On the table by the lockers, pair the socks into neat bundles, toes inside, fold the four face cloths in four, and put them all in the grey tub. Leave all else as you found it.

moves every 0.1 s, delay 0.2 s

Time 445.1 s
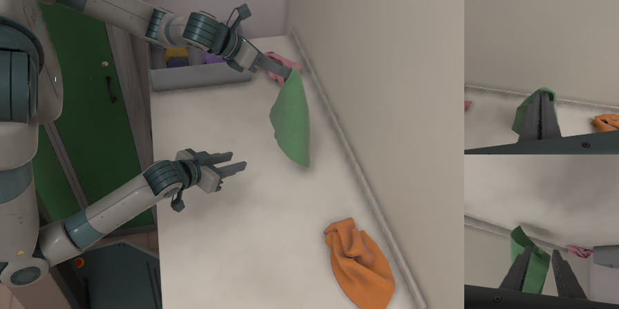C547 R500723453562547562429500571040e383708373 L534674483580558516534479408002e445672539

hold
hold
hold
hold
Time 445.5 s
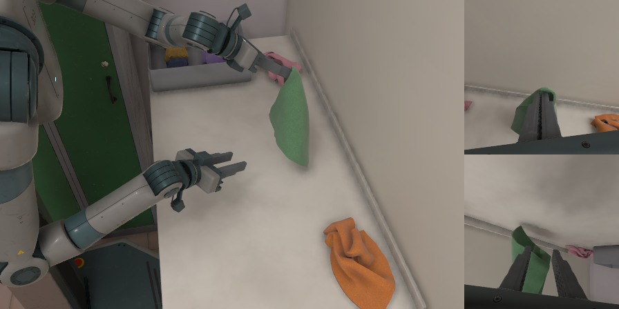C547 R500723453562547562429500571040e383708373 L534674483580558516534479408002e445672539

hold
hold
hold
hold
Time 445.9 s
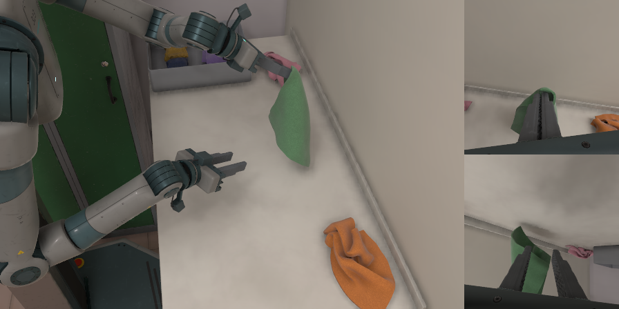C547 R500723453562547562429500571040e383708373 L534674483580558516534479408002e445672539

hold
hold
hold
hold
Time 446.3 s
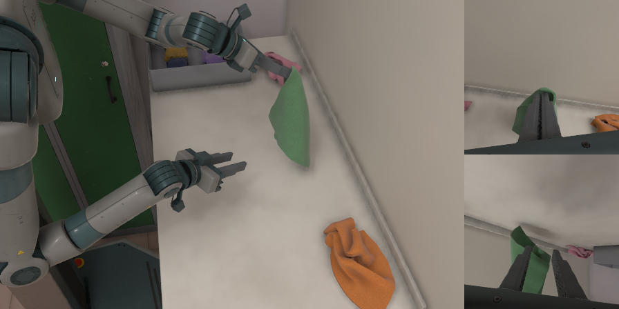C547 R500723453562547562429500571040e383708373 L534674483580558516534479408002e445672539

hold
hold
hold
hold
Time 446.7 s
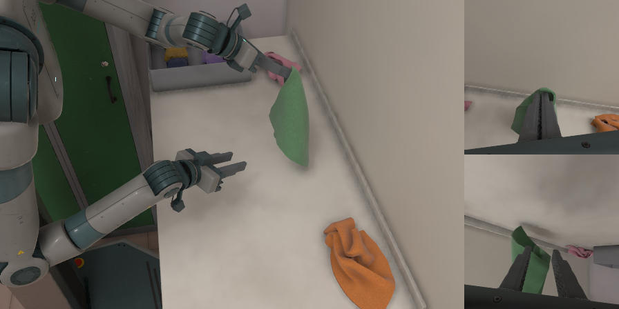C547 R500723453562547562429500571040e383708373 L534674483580558516534479408002e445672539

hold
hold
hold
hold
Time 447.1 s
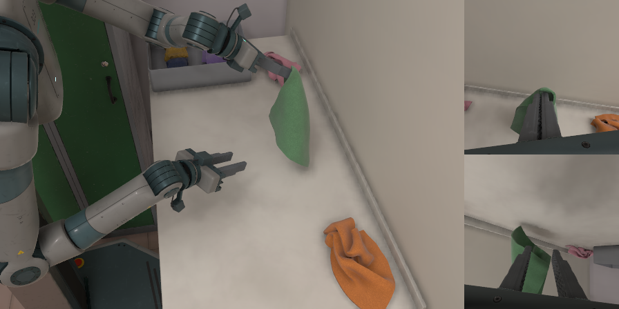C547 R500723453562547562429500571040e383708373 L534674483580558516534479408002e445672539

hold
hold
hold
hold
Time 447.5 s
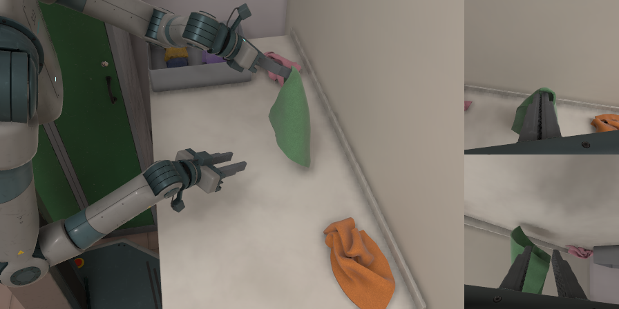C547 R500723453562547562429500571040e383708373 L534674483580558516534479408002e445672539

hold
hold
hold
hold
